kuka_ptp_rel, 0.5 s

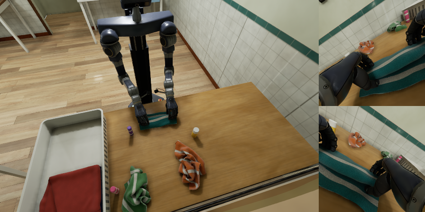R joints -57 6 44 102 -8 -46 14, 540 -83 830, 38 17 -91, 92 -1 39, 48, tips 15 14 123, 21 77 125, 4 77 125, -12 76 122, -28 78 109. L joints 24 6 -42 102 -7 -47 23, 540 85 831, 38 -17 -91, -92 1 -39, 47, tips 15 -14 124, 21 -76 126, 4 -77 125, -12 -76 122, -28 -78 109. Torso joints 549. Base. Camera 1078 -125 1733, -58 15 -80, 26 96 -1

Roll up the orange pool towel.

R: PTP_REL {A1 4.27, A2 9.33, A3 0.20, A4 0.37, A5 0.61, A6 -16.54, A7 -7.35}
R: GRIP(42.3)
R: SET_thumb({thumb_x 0.1, thumb_y 4.0, thumb_z 0.7})
R: SET_index({index_x 0.1, index_y -1.0, index_z -0.1})
R: SET_middle({middle_x -0.4, middle_y -1.4, middle_z -0.2})
R: SET_ring({ring_x 0.2, ring_y 0.0, ring_z 0.2})
R: SET_little({little_x 0.0, little_y 1.2, little_z 0.0})
L: PTP_REL {A1 0.25, A2 9.79, A3 -2.98, A4 0.30, A5 7.45, A6 -16.79, A7 3.74}
L: GRIP(34.9)
L: SET_thumb({thumb_x 0.4, thumb_y -7.8, thumb_z -0.1})
L: SET_index({index_x 0.0, index_y 3.4, index_z -0.2})
L: SET_middle({middle_x 0.0, middle_y 1.6, middle_z -0.2})
L: SET_ring({ring_x 0.1, ring_y 2.6, ring_z 0.1})
L: SET_little({little_x 0.5, little_y 2.2, little_z -0.6})
SET_torso({t1 0.8})
